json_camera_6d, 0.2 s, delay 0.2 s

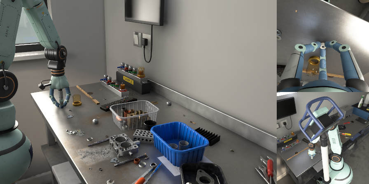R -371 60 1235, 0 94 34, -35 -32 88, 13, tips 0 -15 146, 13 7 146, -13 7 146. Base. Camera 488, 1 -94 -34
{"arm": {"position": [-0.371, 0.060, 1.235], "rotation": [-0.936, 0.117, -0.331, -0.351, -0.324, 0.879], "gripper": 0.013, "thumb": [0.000, -0.015, 0.146], "index": [0.013, 0.007, 0.146], "middle": [-0.013, 0.007, 0.146]}, "base": [0.000, 0.000, 0.000]}

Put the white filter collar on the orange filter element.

{"arm": {"position": [-0.368, 0.028, 1.225], "rotation": [-0.939, 0.114, -0.323, -0.343, -0.325, 0.882], "gripper": 0.000, "thumb": [0.000, -0.010, 0.144], "index": [0.007, 0.004, 0.143], "middle": [-0.007, 0.004, 0.143]}, "base": [0.000, 0.000, 0.000]}
